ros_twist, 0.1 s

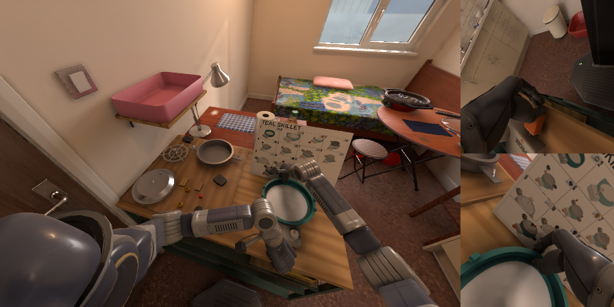R 626 -90 52, 0 -1 -100, 97 23 -1, 2, tips 16 40 124, 25 57 126, 9 57 125, -10 43 56, -22 42 51. L 282 -86 25, 17 0 -98, 63 77 11, 3, tips 17 -35 124, 24 -52 126, 6 -55 125, -10 -40 66, -21 -39 59. Base. Camera 112 24 676, 69 21 -69, 30 -96 0

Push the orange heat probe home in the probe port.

right_twist: {linear: {x: 0.000, y: 0.000, z: 0.000}, angular: {x: 0.00, y: 0.00, z: 0.00}}
right_gripper: {position: 0.000}
right_thumb: {thumb_x: 0.000, thumb_y: 0.000, thumb_z: 0.000}
right_index: {index_x: 0.000, index_y: 0.000, index_z: 0.000}
right_middle: {middle_x: 0.000, middle_y: 0.000, middle_z: 0.000}
right_ring: {ring_x: 0.000, ring_y: 0.000, ring_z: 0.000}
right_little: {little_x: 0.000, little_y: 0.000, little_z: 0.000}
left_twist: {linear: {x: 0.000, y: 0.000, z: 0.000}, angular: {x: 0.00, y: 0.00, z: 0.00}}
left_gripper: {position: 0.000}
left_thumb: {thumb_x: 0.000, thumb_y: 0.000, thumb_z: 0.000}
left_index: {index_x: 0.000, index_y: 0.000, index_z: 0.000}
left_middle: {middle_x: 0.000, middle_y: 0.015, middle_z: 0.000}
left_ring: {ring_x: 0.000, ring_y: 0.000, ring_z: 0.000}
left_little: {little_x: 0.000, little_y: 0.000, little_z: 0.000}
cmd_vel: {linear: {x: 0.000, y: 0.000}, angular: {z: 0.00}}
